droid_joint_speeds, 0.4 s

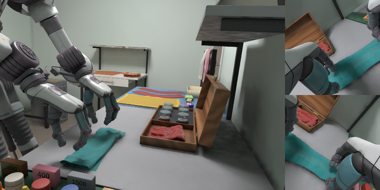R joints 81 79 -118 134 -2 -60 102, 437 -339 840, 9 -1 -100, 99 -14 9, 32, tips 22 32 153, 30 85 154, 6 85 154. L joints 38 17 -69 118 -6 -87 59, 474 -149 840, 10 -3 -99, -97 23 -10, 31, tips 21 -33 153, 30 -85 155, 6 -84 154. Torso joints 541. Camera 648 -844 1096, -3 98 -22, 100 5 6

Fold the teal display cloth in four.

[0.09, -0.06, 0.07, -0.12, 0.35, 0.09, -0.19, 0.74, -0.001, -0.002, 0.000, 0.000, 0.000, 0.000, 0.000, -0.002, 0.000, 0.07, -0.06, 0.11, -0.14, 0.21, -0.01, -0.09, 0.74, 0.000, 0.000, 0.000, 0.000, 0.000, 0.000, 0.000, 0.000, 0.000, 0.000]
